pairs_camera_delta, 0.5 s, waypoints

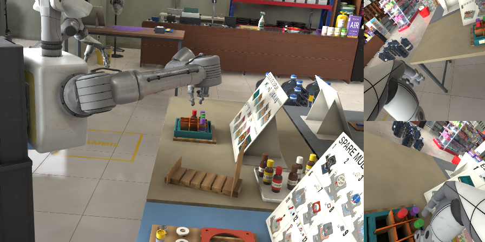R 66 -86 1852, -7 94 33, 73 -18 66, 17, tips 15 27 134, 17 75 136, 6 47 80, -11 43 71. L -407 -264 1962, -7 95 32, -79 14 -60, 104, tips 9 10 133, 25 -112 135, 7 -113 135, -11 -113 131. Base. Camera 655, 7 -94 -32

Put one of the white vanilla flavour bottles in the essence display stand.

R: position x=+65 y=+11 z=-192 rotation rx=-0.5 ry=+1.3 rz=+0.6 grip=-1 thumb thumb_x=+0 thumb_y=-1 thumb_z=+0 index index_x=+0 index_y=+0 index_z=+0 middle middle_x=+0 middle_y=+0 middle_z=+1 ring ring_x=+0 ring_y=+0 ring_z=+0 | L: position x=+0 y=+0 z=-1 rotation rx=+0.1 ry=+0.0 rz=+0.0
